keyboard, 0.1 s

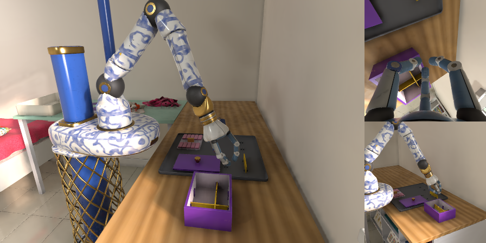R 150 385 697, 42 88 -20, 45 -40 -80, 18, tips 0 -17 147, 15 9 146, -14 8 147. Base. Camera 509, -1 32 95, 100 4 0

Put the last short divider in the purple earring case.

> d6 f1 w8 q3 j1
